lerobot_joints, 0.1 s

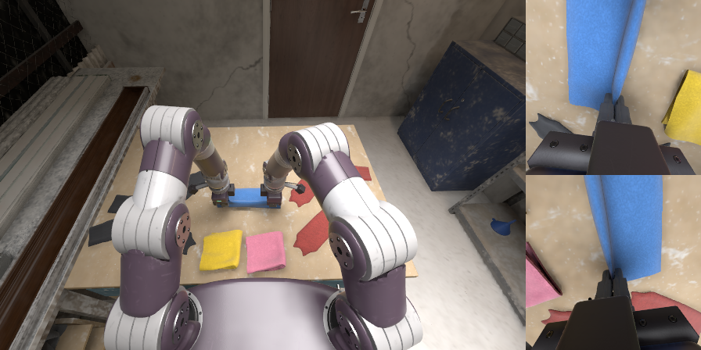R joints -22 35 33 84 -4 24 -65, 460 -38 863, 8 0 -100, 100 0 8, 7. L joints -7 47 6 108 -2 14 -81, 462 143 862, 9 0 -100, -100 -1 -9, 6. Torso joints 730. Base. Head 0 52. Camera 19 0 1599, 62 0 -79, 0 -100 0
{"right_j1.pos": -21.6, "right_j2.pos": 35.4, "right_j3.pos": 32.7, "right_j4.pos": 84.0, "right_j5.pos": -4.2, "right_j6.pos": 23.6, "right_j7.pos": -64.7, "right_grip.pos": 7, "left_j1.pos": -6.8, "left_j2.pos": 46.7, "left_j3.pos": 6.1, "left_j4.pos": 108.3, "left_j5.pos": -1.9, "left_j6.pos": 13.8, "left_j7.pos": -80.9, "left_grip.pos": 7, "t1.pos": 730.3, "forward.pos": 0.0, "left.pos": 0.0, "turn_left.pos": 0.0, "pan.pos": 0.0, "tilt.pos": 51.9}

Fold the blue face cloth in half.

{"right_j1.pos": -22.3, "right_j2.pos": 34.9, "right_j3.pos": 34.3, "right_j4.pos": 85.7, "right_j5.pos": -4.2, "right_j6.pos": 21.4, "right_j7.pos": -63.9, "right_grip.pos": 8, "left_j1.pos": -7.0, "left_j2.pos": 46.6, "left_j3.pos": 7.7, "left_j4.pos": 110.1, "left_j5.pos": -2.3, "left_j6.pos": 11.1, "left_j7.pos": -80.2, "left_grip.pos": 6, "t1.pos": 730.3, "forward.pos": 0.0, "left.pos": 0.0, "turn_left.pos": 0.0, "pan.pos": -0.1, "tilt.pos": 51.9}
